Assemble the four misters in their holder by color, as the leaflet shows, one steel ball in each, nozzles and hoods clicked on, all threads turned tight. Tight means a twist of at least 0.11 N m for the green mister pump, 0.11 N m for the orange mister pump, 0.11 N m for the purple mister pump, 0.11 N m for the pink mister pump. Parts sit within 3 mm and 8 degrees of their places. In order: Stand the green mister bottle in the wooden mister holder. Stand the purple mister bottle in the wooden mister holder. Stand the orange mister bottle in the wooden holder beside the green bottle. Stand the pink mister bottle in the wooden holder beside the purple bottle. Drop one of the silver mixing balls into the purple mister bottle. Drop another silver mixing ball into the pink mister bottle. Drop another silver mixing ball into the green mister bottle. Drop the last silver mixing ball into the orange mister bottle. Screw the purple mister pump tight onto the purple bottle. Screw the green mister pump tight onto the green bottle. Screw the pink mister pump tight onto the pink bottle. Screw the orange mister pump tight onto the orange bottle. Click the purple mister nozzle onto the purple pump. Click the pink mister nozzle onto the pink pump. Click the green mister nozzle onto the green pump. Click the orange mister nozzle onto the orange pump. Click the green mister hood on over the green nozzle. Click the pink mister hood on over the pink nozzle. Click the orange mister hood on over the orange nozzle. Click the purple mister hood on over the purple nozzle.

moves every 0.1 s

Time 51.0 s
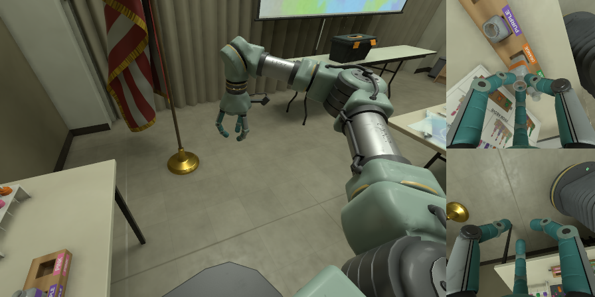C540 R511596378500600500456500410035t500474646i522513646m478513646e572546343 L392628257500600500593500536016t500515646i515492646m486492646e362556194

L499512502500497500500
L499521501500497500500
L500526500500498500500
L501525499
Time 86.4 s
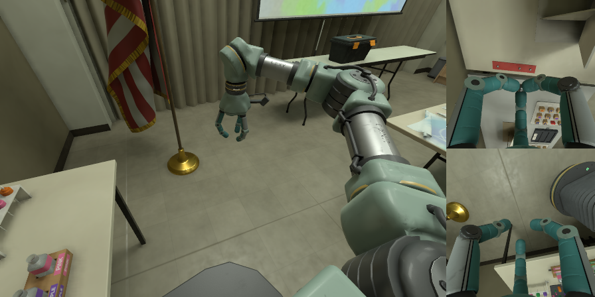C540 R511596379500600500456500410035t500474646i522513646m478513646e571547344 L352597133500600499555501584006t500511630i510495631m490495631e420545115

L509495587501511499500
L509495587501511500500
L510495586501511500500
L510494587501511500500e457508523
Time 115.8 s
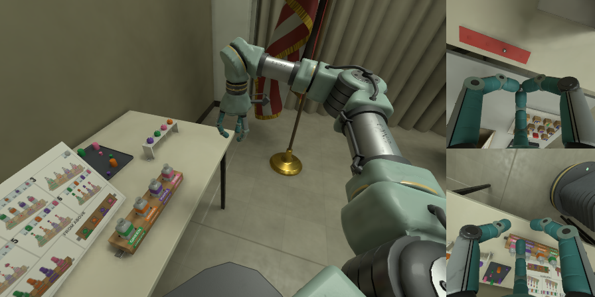C540 R511596378500600500456500410035t500474646i522513646m478513646e572546343 L324622243500600500586500551006t500511630i510495630m490495631e364562184

L532428511500501500500
L551446518499502500500
L567468525499504500500
L575486531499504500500
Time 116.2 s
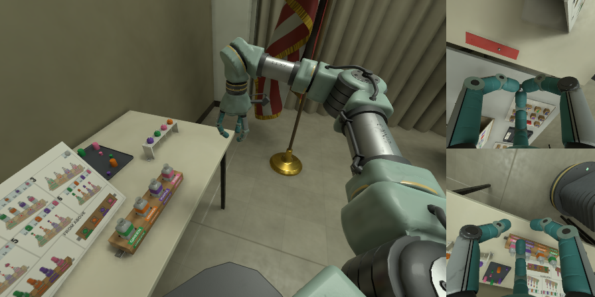C540 R511596378500600500456500410035t500474646i522513646m478513646e572546343 L336602248499600500587501550006t500511630i510495630m490495631e364556183

L578498536500505499500
L577503541500504499500
L574504546501505499500
L570504551501504499500
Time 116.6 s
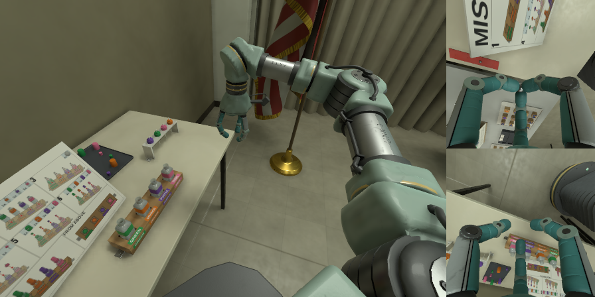C540 R511596378500600500456500410035t500474646i522513646m478513646e572546343 L361603260499600500589501545006t500511630i510495630m490495631e363557191

L567504554500505499500
L565504558500505499500
L563504560500505500500e510509577
L561504561501504500500e516510579
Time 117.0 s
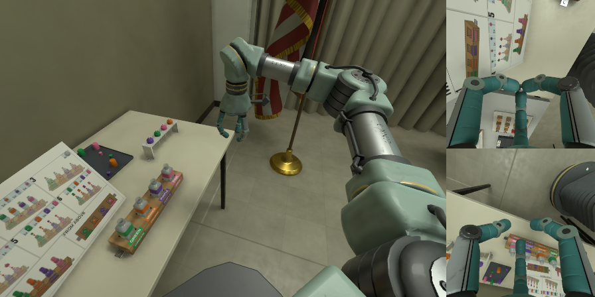C540 R511596378500600500456500410035t500474646i522513646m478513646e572546343 L382604279500600499592500540006t500511630i510495630m490495631e363559213

L561504561501504500500e522511579
L560504561501504500500
L561504561500505500500
L560506560500505500500
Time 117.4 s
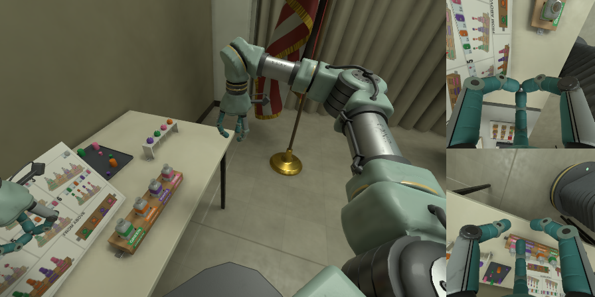C540 R511596378500600500456500410035t500474646i522513646m478513646e572546342 L401606299500600500593501536006t500511630i510495630m490495631e371562238

L559510560501505500500
L555521555501504500500e545516561
L546539547501505500500e542529548
R500498498 L534556534501504499500
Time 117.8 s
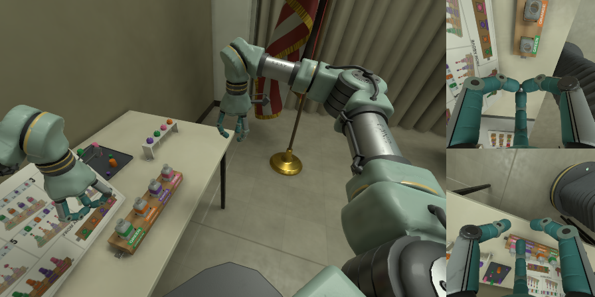C540 R511596378500600500456500410035t500474646i522513646m478513646e572546342 L419612318499600499595501531006t500511630i510495630m490495631e384565258

L520566520501505499500e523540516
L509564508e514536505
L502552501501503500500
L500535499
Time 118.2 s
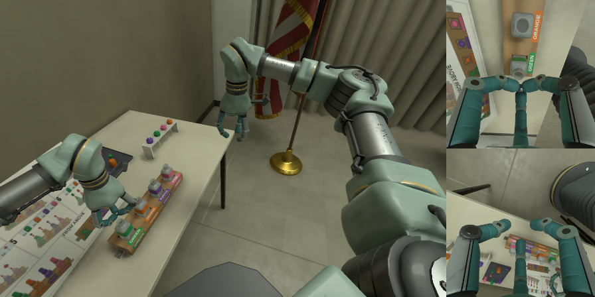C540 R511596378500600500456500410035t500474646i522513646m478513646e572546342 L425633323500600499596500527006t500511630i510495630m490495631e390577262

L500518498
hold
hold
hold
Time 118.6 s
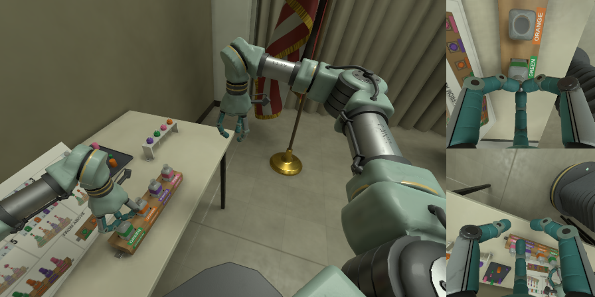C540 R511596378500600500456500410035t500474646i522513646m478513646e572546342 L425638323500600500597500526006t500511630i510495630m490495631e391580261

hold
Li487507490m514507489
hold
L499499498
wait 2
L497500498
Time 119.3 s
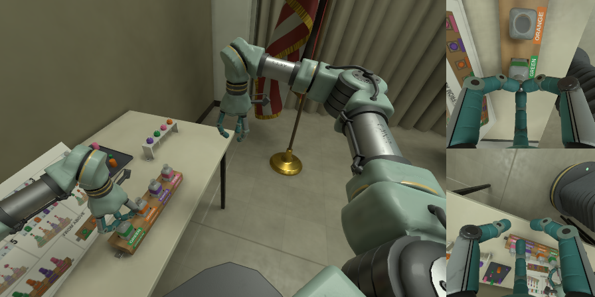C540 R511596378500600500456500410035t500474646i522513646m478513646e572546342 L424638323500600500596500526006t500511630i510495631m490495631e391580261

L496500497
hold
hold
hold
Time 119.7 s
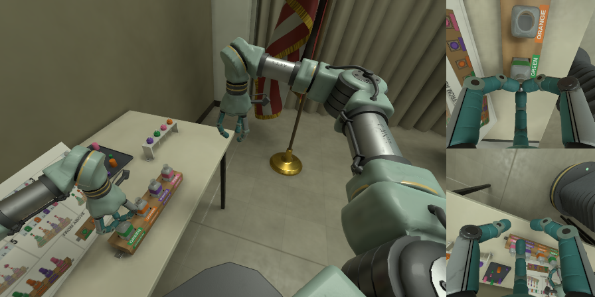C540 R511596378500600500456500410035t500474646i522513646m478513646e572546342 L423638323500600500597500526006t500511630i510495631m490495631e390580260

hold
Lt500496498i493504495m507504495
Lt500499500i499500500m501500500
Lt500501500i501499500m499499500
Lt500502499m499499499
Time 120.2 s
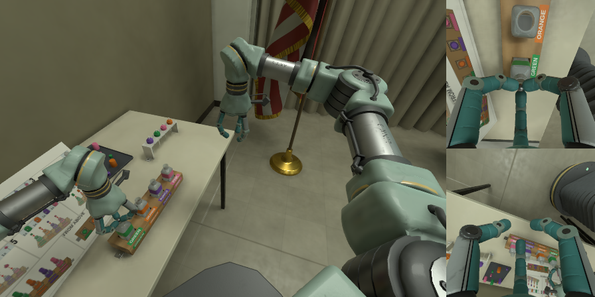C540 R511596378500600500456500410035t500474646i522513646m478513646e572546342 L423638323500600500597500526009t500512631i511494632m489494632e390580260

Li501500499
hold
L500494499t500501501m499500501
L500486499i501499501m498499501
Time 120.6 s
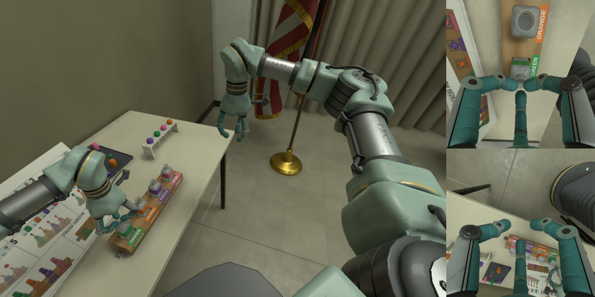C540 R511596378500600500456500410035t500474646i522513646m478513646e572546342 L423638323500600500596500526011t500514630i512494631m488494630e390580260

L499469498500499500500t500502502i502498502m498499502
L498449497500498500500
L492435490500497500500m499499501
L484431479500496500500e481460488
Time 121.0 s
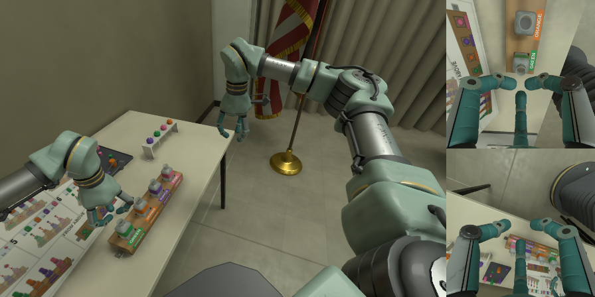C540 R511596378500600500456500410035t500474646i522513646m478513646e572546342 L423625322500600500596500528015t500516632i514492632m487493632e388571261

L472441464500496500500
L461459450500496500500
L452478440500496500500
L448491435500495500500
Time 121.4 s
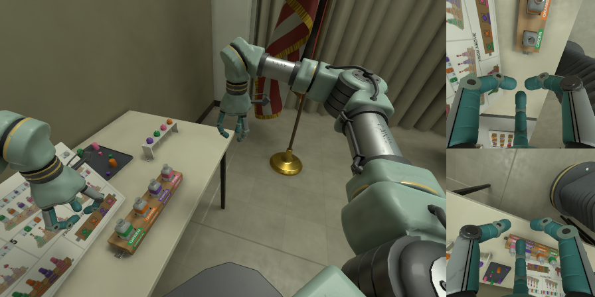C540 R511596378500600500456500410035t500474646i522513646m478513646e572546342 L412610309500600501595500532015t500516632i514492632m486492632e377562249

L447497434499495500500
L447499433499496500500e470502429
L447500434499496500500
L447500433499496500500
